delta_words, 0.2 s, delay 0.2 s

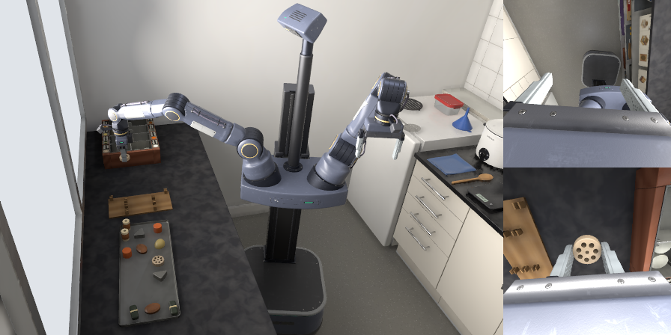R -534 1107 1704, 0 100 0, -22 0 98, 43. L 442 731 1199, 0 100 0, -100 0 2, 110. Base. Camera 1248, 3 56 83, 100 -5 0

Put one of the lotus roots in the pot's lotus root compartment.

R left 22 up 4 away 84 ccw 3 tipleft 1 close 1 L away 1 B500500500
